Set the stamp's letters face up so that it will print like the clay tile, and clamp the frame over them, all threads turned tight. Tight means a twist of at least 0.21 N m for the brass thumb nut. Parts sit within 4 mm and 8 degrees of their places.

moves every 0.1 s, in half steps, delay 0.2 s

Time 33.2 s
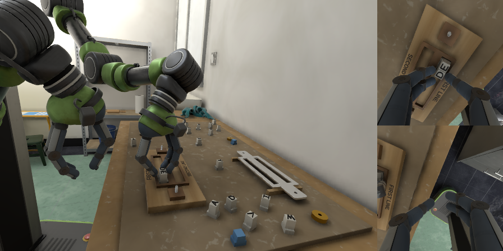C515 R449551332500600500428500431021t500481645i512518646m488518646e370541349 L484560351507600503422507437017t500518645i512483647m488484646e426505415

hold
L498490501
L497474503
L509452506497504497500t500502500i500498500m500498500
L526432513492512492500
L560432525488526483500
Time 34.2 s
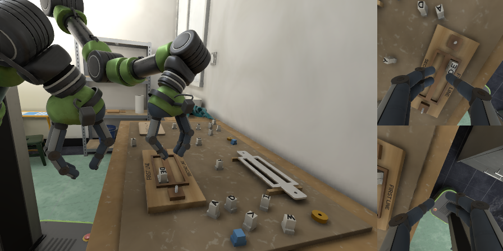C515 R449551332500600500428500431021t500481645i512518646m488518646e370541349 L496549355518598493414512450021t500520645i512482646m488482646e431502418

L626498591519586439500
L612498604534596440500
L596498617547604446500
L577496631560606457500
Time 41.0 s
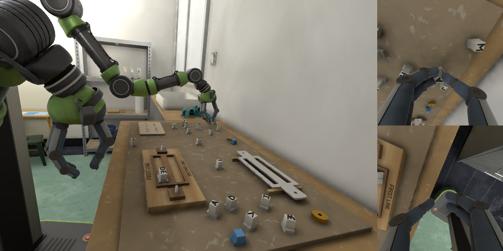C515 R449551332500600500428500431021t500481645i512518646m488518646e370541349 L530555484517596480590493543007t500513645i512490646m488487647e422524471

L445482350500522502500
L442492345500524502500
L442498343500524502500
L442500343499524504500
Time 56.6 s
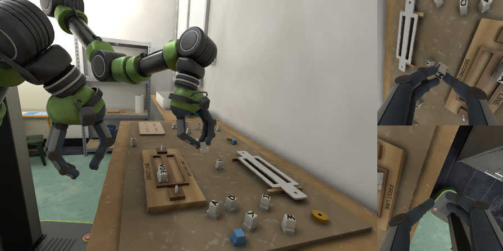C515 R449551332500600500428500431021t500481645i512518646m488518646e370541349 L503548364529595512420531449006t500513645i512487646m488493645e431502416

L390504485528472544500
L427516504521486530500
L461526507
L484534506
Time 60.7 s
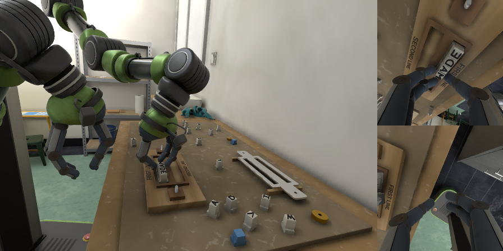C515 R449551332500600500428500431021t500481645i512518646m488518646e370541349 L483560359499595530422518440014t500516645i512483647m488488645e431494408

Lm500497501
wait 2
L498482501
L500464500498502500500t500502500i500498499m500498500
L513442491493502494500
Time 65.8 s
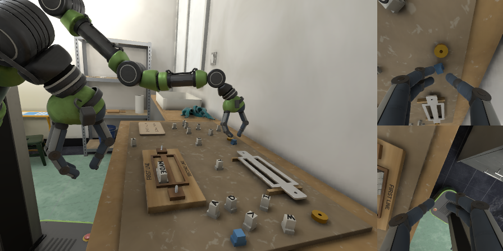C515 R449551332500600500428500431021t500481645i512518646m488518646e370541349 L549561432510597477599493512020t500519645i512482647m488482646e439508452

L498520501
hold
L498504501500500500500
hold
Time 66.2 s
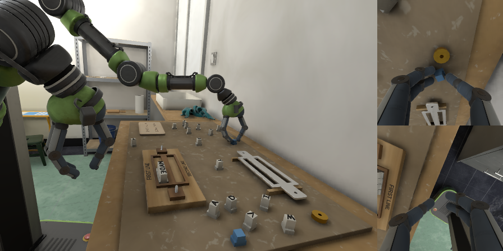C515 R449551332500600500428500431021t500481645i512518646m488518646e370541349 L549566432510597477599492511020t500519645i512482647m488482646e439509453

Lt500497500i500504500m500504500
Lt500496500i500505500
Lt500496500i500505500m500504500
Lt500496500i500505500m500505500
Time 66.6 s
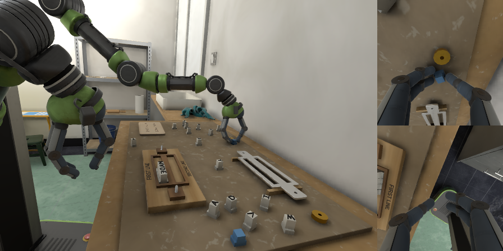C515 R449551332500600500428500431021t500481645i512518646m488518646e370541349 L549566432510597477599492511017t500518645i512484647m488483646e439508453

Lt500498500i500501500m500502500
Lt500497499i500502499m500502499
hold
Lt500497499i500502499m500503499
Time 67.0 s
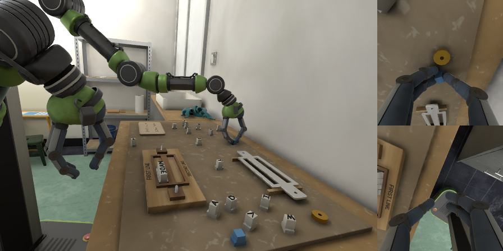C515 R449551332500600500428500431021t500481645i512518646m488518646e370541349 L549566432510597477599492511010t500515645i512488647m488486647e439508453

hold
hold
L496482499i500501500
L495462497
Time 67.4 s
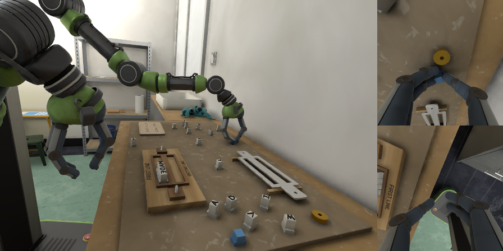C515 R449551332500600500428500431021t500481645i512518646m488518646e370541349 L549566432510597477599492511008t500514645i512490646m488486646e439508453

L488426491
L477402478500504500500
L447406450500508500500m500504499
L417430419500512500500i500501500
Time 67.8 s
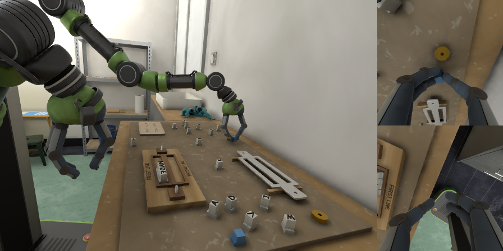C515 R449551332500600500428500431021t500481645i512518646m488518646e370541349 L548559431510597477599492511008t500513645i512490646m488486646e438510452

L394464397500516502500t500497499
L384482386500516502500
L379494383500518502500
L379498381500518502500
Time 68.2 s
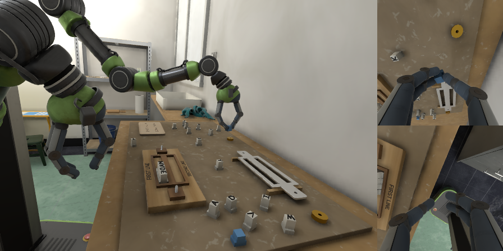C515 R449551332500600500428500431021t500481645i512518646m488518646e370541349 L535548418509597476600492504007t500513645i512491646m488486647e429518447

L379500381500518502500
L379500381500518502500
L379500381500518502500
L379498383498518500500
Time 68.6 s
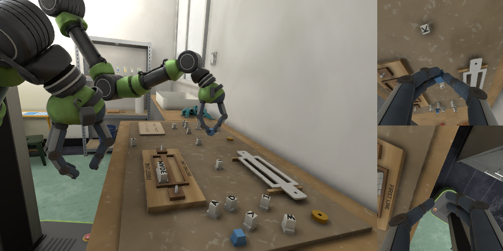C515 R449551332500600500428500431021t500481645i512518646m488518646e370541349 L515548398506597476600493494007t500513645i512491646m488486647e417525441

L379498383498518500500
L382500386500516502500
L399510400500514502500
L419522422500512502500
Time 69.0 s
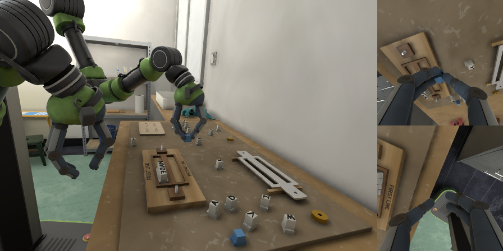C515 R449551332500600500428500431021t500481645i512518646m488518646e370541349 L495548378504597475598492484007t500513645i512491646m488486647e407529436

L448534452
L474538479
L491538496
L496532499
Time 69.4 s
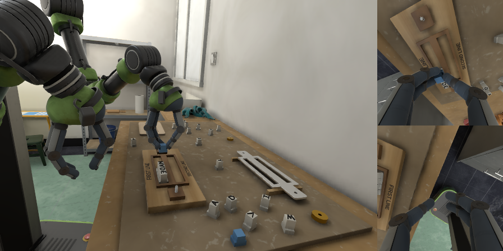C515 R449551331500600500428500431021t500481645i512518646m488518646e370541349 L483552365501597475597493478007t500513645i512491646m488486647e402531434

L498526501
L498520501
L498514501
hold
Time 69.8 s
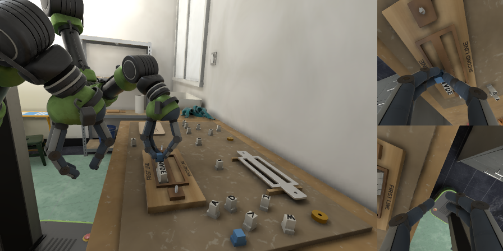C515 R449551332500600500428500431021t500481645i512518646m488518646e370541349 L482557365501597475597493478007t500513645i512491646m488486647e401531434

L500504502
hold
hold
hold
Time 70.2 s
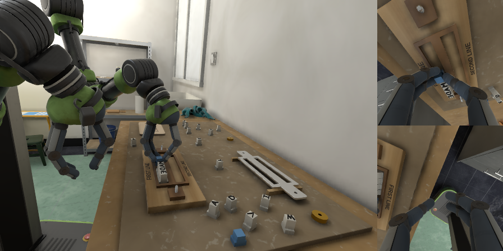C515 R449551332500600500428500431021t500481645i512518646m488518646e370541349 L482559365501597475597493478007t500513645i512491646m488486647e400531435

hold
L498498501
L498498500
L499500496m500505498
L502500492
L502502490500502498500
hold
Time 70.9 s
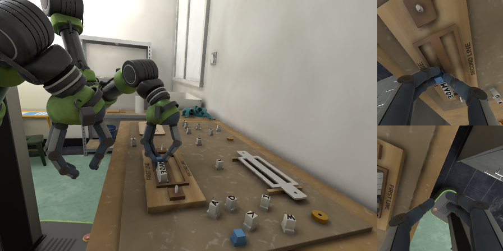C515 R449551332500600500428500431021t500481645i512518646m488518646e370541349 L483559364501597475597493478007t500513645i512491646m488487647e401531434

L499502496
L498504500
L498508500
L500510502498498500500
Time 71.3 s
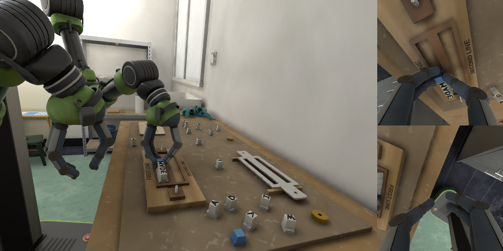C515 R449551332500600500428500431021t500481645i512518646m488518646e370541349 L483560363501597475597493477007t500513645i512491646m488487646e401531434

L500508502498496500500
hold
L498502501
L498500501500498500500
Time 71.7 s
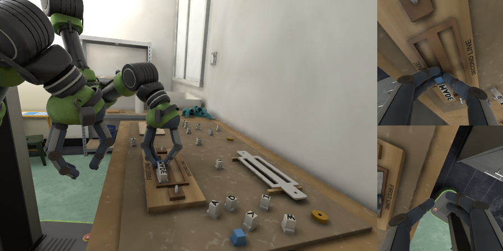C515 R449551332500600500428500431021t500481645i512518646m488518646e370541349 L483561363502597474597492478007t500513645i512491646m488487646e401531434

hold
hold
hold
hold
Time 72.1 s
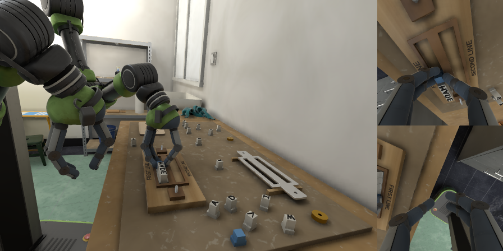C515 R449551332500600500428500431021t500481645i512518646m488518646e370541349 L483562363502597474598492480007t500513645i512491646m488487646e400531434

hold
L497502503
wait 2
Lt500496499i500502499m500506498
L499504504t500495498
Lt500498500i500501500m500502500
Lt500501500i500498501m500499500
L497504503t500503500i500496501m500498500
Lt500505500i500495500m500497499
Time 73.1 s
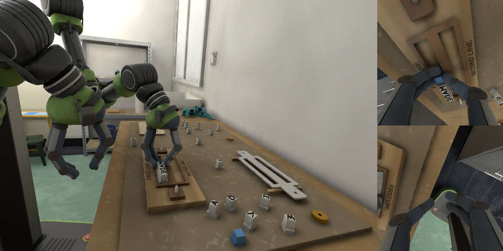C515 R449551332500600500428500431021t500481645i512518646m488518646e370541349 L483562363502597474598492480006t500513645i512492645m488486647e400531434

Li500496500m500497500
hold
Lt500504501m500497500
hold
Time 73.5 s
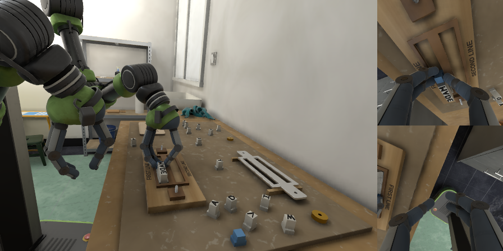C515 R449551332500600500428500431021t500481645i512518646m488518646e370541349 L483562363502597474598492480012t500515644i512488646m488484646e400531434

Lm500497501
Lt500504502
Lm500498501
hold
Lm500498501
Lt500504501
R508498502500496500500 L499496504
R522498501500492500500 L499482506
R551500502498482500500 L493462519502498500500t500504501i500499500m500497501
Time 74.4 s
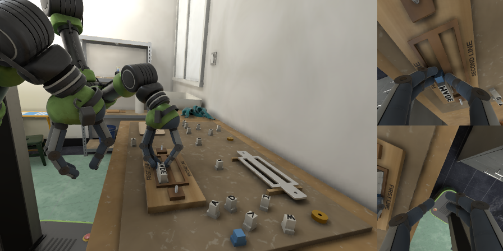C515 R450551332500600500428500430021t500481645i512518646m488518646e370541349 L483562363502597474598492480017t500518645i512487646m488482647e400531434

R584500503498472500500 L485440544504494501500t500500501i500496500m500499500
R615498502499464498500 L472442580506490501500t500499500i500496501m500501500
R640498502500458494500 L461460614508486502500i500496500m500501499
R654498502498454493500 L455478637510482502500i500497500
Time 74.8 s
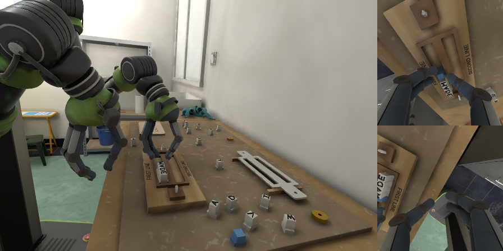C515 R462551332500600499438500421021t500481645i512518646m488518646e382540345 L481554369503597476598493482021t500521646i512484646m488480647e399532436

R660498503496452493500 L450488648512480503500
R662496504496452493500 L449492652514480503500i500499501
R662498504496450493500 L449494654514480503500
R661500501495446495500 L449496654514480503500
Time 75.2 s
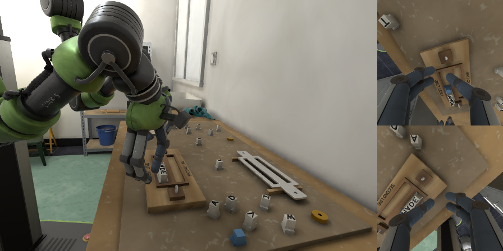C515 R488551332503600498461500408021t500481645i512518646m488518646e405533339 L474551392504598482600495492021t500520646i512482646m488481646e390537446

R659502499492444498500 L449496654514480503500
R636504499493444502500 L449494654514480503500
R601510501494446507500 L449494654513480505500
R558516500496456509500 L449494654511480505500
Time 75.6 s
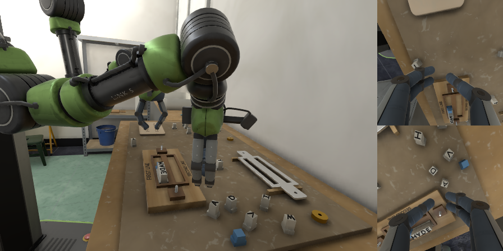C515 R515552332504600496491497400021t500481645i512518646m488518646e429517335 L466551417504599489600497503021t500520646i512481647m488481646e379540455

R527522501 L449496652511480505500
R506522500 L451496646511480505500
R500520500 L453496637511482505500
R498514500 L461496616511486505500
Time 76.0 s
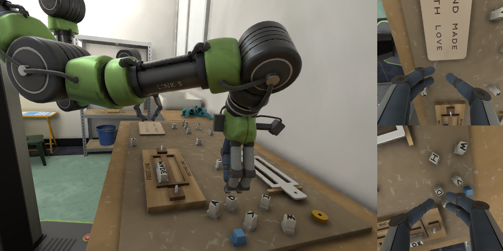C515 R522555332501600495511495401021t500481645i512518646m488518646e439507335 L458550443502600495599499515021t500520646i512481647m488481646e368541460

R498510501500500500500 L470498587509490504500
R498506501 L482498555505492503500
L491500529
L495498513502498500500
